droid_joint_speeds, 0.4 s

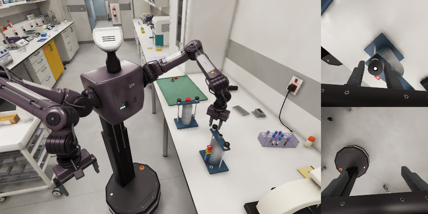R joints 15 133 -9 131 -66 37 130, 323 -378 314, 0 0 -100, 0 -100 0, 110. L joints 130 44 -139 94 -70 27 -132, 517 310 242, 0 0 -100, 100 9 0, 40. Torso joints 862. Base. Camera 772 -422 901, -55 59 -59, 73 68 -1

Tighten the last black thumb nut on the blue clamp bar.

[0.00, 0.00, 0.00, 0.00, 0.00, 0.00, 0.00, 0.00, -0.08, 0.05, 0.13, -0.02, -0.10, -0.06, 0.71, 0.64, 0.000, 0.000, 0.000, 0.000]
